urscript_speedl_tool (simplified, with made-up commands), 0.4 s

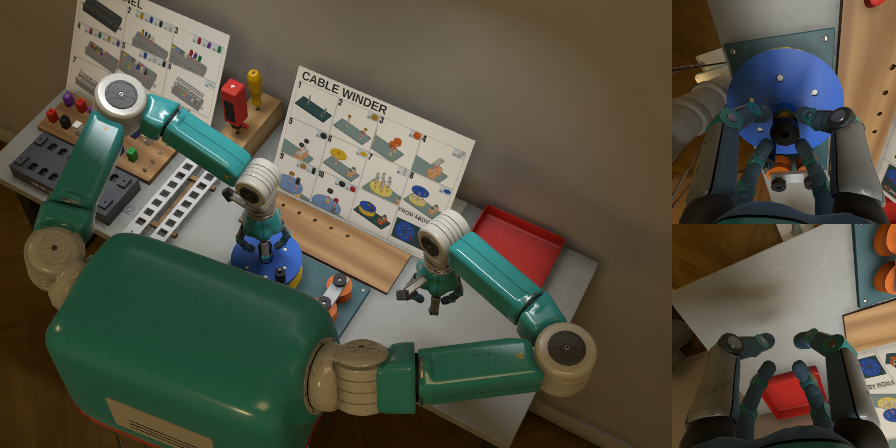R 197 1490 865, 0 100 -1, 8 1 100, 30, tips 0 -22 123, 22 0 123, 0 22 123, -22 0 123. L -135 1555 1027, -1 100 -1, -13 1 99, 38, tips 0 26 123, 26 0 123, 0 -26 123, -26 0 123. Base. Camera 1675, 1 82 57, 100 -1 0

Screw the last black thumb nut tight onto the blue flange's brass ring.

right: speedl(in_tool([0.000, 0.000, 0.000, 0.00, 0.00, 0.00]), a=5)
right: rq_move(194)
right: set_thumb([0.000, 0.000, 0.000])
right: set_index([0.000, 0.000, 0.000])
right: set_middle([0.000, 0.000, 0.000])
right: set_ring([0.000, 0.000, 0.000])
left: speedl(in_tool([-0.001, 0.000, 0.000, 0.00, 0.00, -1.69]), a=5)
left: rq_move(199)
left: set_thumb([0.000, -0.018, 0.000])
left: set_index([-0.016, 0.000, 0.000])
left: set_middle([0.000, 0.012, 0.000])
left: set_ring([0.018, 0.000, 0.000])
set_base([0.000, 0.000, 0.000])
